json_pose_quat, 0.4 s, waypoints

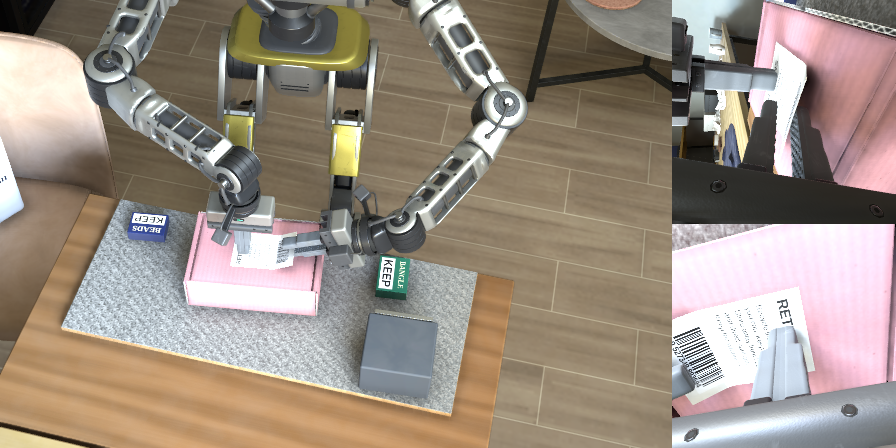R 500 -28 98, 0 0 -100, 1 -100 0, 0. L 498 57 106, 2 -94 -35, 0 35 -94, 13. Base. Camera 1572 206 1587, -61 -4 -79, -10 99 3
{"right": {"position": [0.500, -0.028, 0.098], "rotation": [0.000, 1.000, 0.006, 0.001], "gripper": 0.000}, "left": {"position": [0.498, 0.057, 0.106], "rotation": [0.010, -0.007, 0.820, -0.572], "gripper": 0.013}, "base": [0.000, 0.000, 0.000]}

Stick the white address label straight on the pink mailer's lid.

{"right": {"position": [0.500, -0.029, 0.091], "rotation": [0.000, 1.000, 0.007, -0.001]}, "left": {"position": [0.499, 0.058, 0.106], "rotation": [0.006, -0.007, 0.820, -0.573]}}
